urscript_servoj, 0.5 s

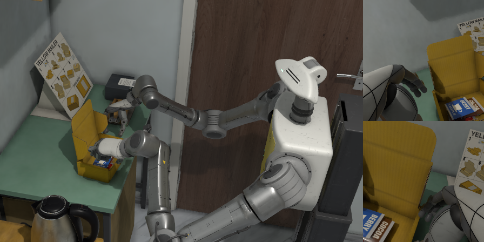R joints 34 27 -12 102 31 -86 45, 716 -240 79, 2 35 -94, 99 -16 -4, 45, tips 13 20 135, 26 81 135, 7 81 135, -11 43 71. L joints 47 27 -45 115 19 -81 76, 667 3 155, 19 -38 -91, -98 -2 -20, 64, tips 12 -11 134, 25 -91 136, 7 -91 136, -11 -43 72. Torso joints 617. Base. Camera 273 1370 1347, 9 -81 -58, -98 -16 8
servoj([0.5932, 0.4685, -0.2142, 1.7718, 0.5343, -1.5032, 0.7827]) # right
rq_move(144) # right
set_thumb([0.013, 0.020, 0.135]) # right
set_index([0.026, 0.081, 0.135]) # right
set_middle([0.007, 0.081, 0.135]) # right
set_ring([-0.011, 0.043, 0.071]) # right
servoj([0.8228, 0.4752, -0.7830, 2.0053, 0.3383, -1.4202, 1.3237]) # left
rq_move(97) # left
set_thumb([0.012, -0.011, 0.134]) # left
set_index([0.025, -0.091, 0.136]) # left
set_middle([0.007, -0.091, 0.136]) # left
set_ring([-0.011, -0.043, 0.072]) # left
set_torso([0.617])
set_base([0.000, 0.000, 0.0000])

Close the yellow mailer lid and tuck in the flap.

servoj([0.6178, 0.4631, -0.2204, 1.7730, 0.5260, -1.5667, 0.8237]) # right
rq_move(132) # right
set_thumb([0.013, 0.020, 0.134]) # right
set_index([0.024, 0.091, 0.136]) # right
servoj([0.9702, 0.4517, -0.7472, 1.8942, 0.4767, -1.4735, 1.2614]) # left
rq_move(140) # left
set_thumb([0.014, -0.020, 0.134]) # left
set_index([0.025, -0.081, 0.136]) # left
set_middle([0.007, -0.080, 0.136]) # left
set_base([0.000, 0.000, 0.0002])
